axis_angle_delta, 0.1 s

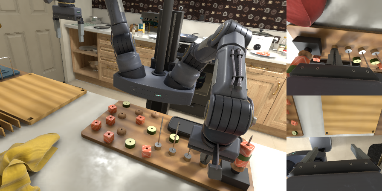R 331 -339 261, 0 0 -100, 0 -100 0, 110. L 559 306 44, -41 3 -91, -6 -100 -1, 3. Base. Camera 976 228 421, -85 -26 -46, -34 94 9

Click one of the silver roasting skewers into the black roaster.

left position: 0.0 0.0 0.8; gripper: 0.0
